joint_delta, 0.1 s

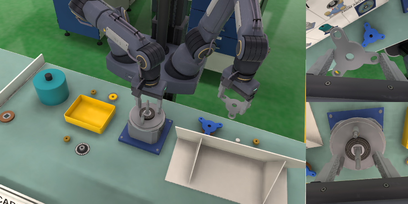R joints -22 55 40 72 -44 83 66, 443 115 164, -1 0 -100, 0 -100 0, 69. L joints -46 5 -67 96 -14 75 -48, 371 389 227, 0 0 -100, -50 -86 0, 86. Torso joints 477. Base. Camera 1066 334 916, -64 -21 -74, -36 93 4

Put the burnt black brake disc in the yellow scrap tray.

R511516491531486458513500 L499500500500500499501490 T501 B500500500
